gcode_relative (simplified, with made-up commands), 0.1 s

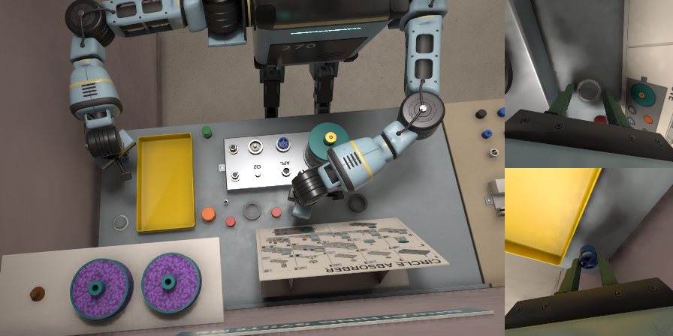R 323 -595 79, -20 -17 -96, 64 -77 0, 31. L 504 -68 20, -1 0 -100, 94 -34 -1, 55. Base. Camera 736 -205 1133, -31 0 -95, 7 100 -2

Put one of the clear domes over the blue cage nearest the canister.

T1 G91 G1 X0.5 Y20.8 Z4.3 A0.0 B0.0 C-1.3 S23.2
T2 G91 G1 X0.0 Y0.0 Z0.0 A0.0 B0.0 C0.0 S28.3
